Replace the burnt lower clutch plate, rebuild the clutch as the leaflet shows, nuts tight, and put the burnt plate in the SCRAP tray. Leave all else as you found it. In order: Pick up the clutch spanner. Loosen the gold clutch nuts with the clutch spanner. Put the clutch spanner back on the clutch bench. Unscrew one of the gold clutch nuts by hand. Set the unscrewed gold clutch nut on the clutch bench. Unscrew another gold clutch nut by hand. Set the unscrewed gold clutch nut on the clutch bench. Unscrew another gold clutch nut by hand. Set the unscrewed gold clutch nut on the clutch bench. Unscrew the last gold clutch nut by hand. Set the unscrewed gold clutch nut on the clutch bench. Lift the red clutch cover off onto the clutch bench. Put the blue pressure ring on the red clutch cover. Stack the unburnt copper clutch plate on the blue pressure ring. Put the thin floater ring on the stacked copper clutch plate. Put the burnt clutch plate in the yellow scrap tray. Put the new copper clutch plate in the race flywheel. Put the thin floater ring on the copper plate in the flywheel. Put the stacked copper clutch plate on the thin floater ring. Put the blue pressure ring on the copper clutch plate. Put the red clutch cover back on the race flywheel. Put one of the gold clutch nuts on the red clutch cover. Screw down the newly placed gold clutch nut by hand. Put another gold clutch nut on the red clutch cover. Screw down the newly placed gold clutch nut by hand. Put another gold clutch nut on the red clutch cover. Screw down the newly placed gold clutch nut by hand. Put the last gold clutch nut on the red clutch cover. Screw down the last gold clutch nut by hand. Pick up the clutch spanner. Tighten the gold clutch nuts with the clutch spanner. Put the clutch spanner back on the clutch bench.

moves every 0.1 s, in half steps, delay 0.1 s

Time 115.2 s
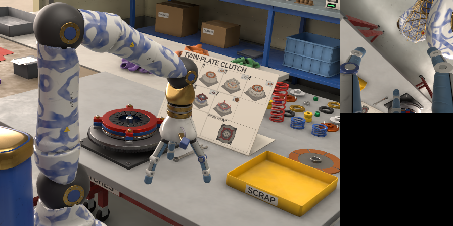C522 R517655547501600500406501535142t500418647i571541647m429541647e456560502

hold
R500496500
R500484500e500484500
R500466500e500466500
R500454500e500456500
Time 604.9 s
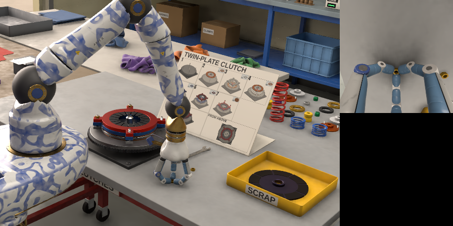C522 R517704618500600500588500548010t500486633i511506633m489506633e482568610

hold
hold
hold
R500494500t500504498i494497497m505497497
R499488498t500505498i493496496m507496496
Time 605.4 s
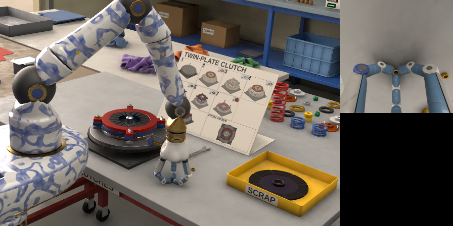C522 R517705618500600500588500548009t500487631i511506631m489506631e482569610

R499482498
R500480500t500505497i493496495
R500478500m507496495
R500480500
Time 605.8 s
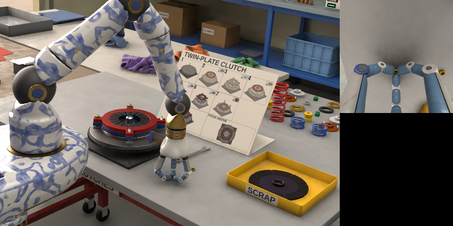C522 R517701618500600500588500548008t500487631i510506631m490506631e481566610

R500486500
hold
hold
hold
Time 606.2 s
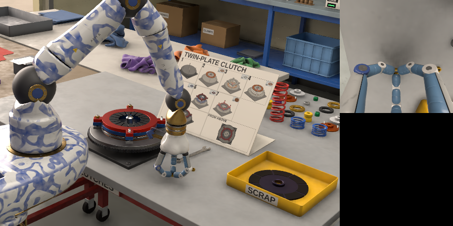C522 R517699618500600500588500548008t500487631i510506631m490506631e479564609

R494494505500484500500
R486486512500464500500
R477476520500440500500
R470468526500420500500
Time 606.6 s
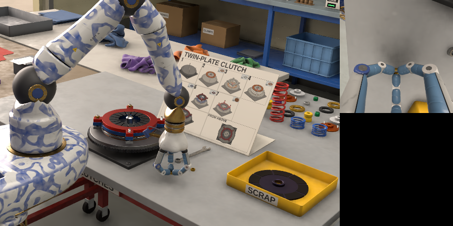C522 R515697620500600500578500563008t500487631i510506631m490506631e478563609

R467464532501404502500
R464462534501398502500
R462462533500396500500
R462462533500396500500
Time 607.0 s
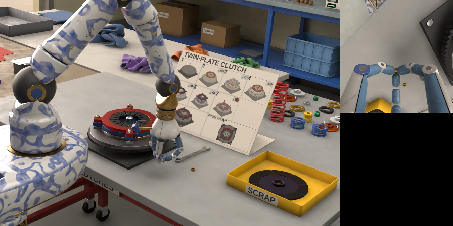C522 R508689626500600500519500598008t500487631i510506631m490506631e473557606

R462462533501396502500
R464462534501396502500
R462462533501396502500
R462464536500396500500
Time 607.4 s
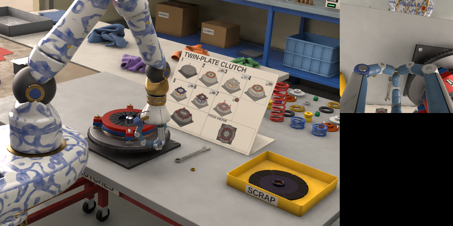C522 R500681634501600500446500584008t500487631i510506631m490506631e467552601

R462466536500398500500
R459472536500398503500
R461476534500396503500
R465482533501396502500
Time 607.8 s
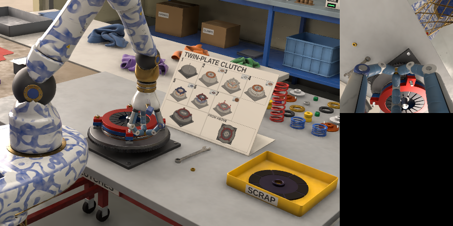C522 R492674641500600500403500524008t500487631i510506631m490506631e463549598

R465486533501396502500
R464488532501396502500
R467492529501404502500
R470494526501416502500
